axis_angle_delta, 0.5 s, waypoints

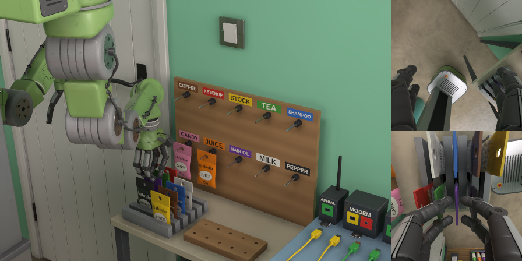R 534 -2 130, -1 0 -100, -99 11 1, 12, tips 18 -14 147, 18 14 147, -18 14 147, -18 -15 147. L 516 275 266, 0 0 -100, 63 -78 0, 126, tips 18 74 147, 18 -74 147, -18 -74 147, -18 74 147. Base. Camera -792 -1027 1011, 76 50 -41, 54 -84 -3

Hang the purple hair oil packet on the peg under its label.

right position: 0.0 0.0 -1.0; rotation: 0.32 -0.91 -0.26 0.2; gripper: 1.2; index: 0.0 0.0 0.0; middle: 0.0 0.0 0.0; ring: 0.0 0.0 0.0
left position: 0.0 0.0 0.0; rotation: 0.68 -0.73 -0.12 0.1
base: 0.0 0.0 0.0
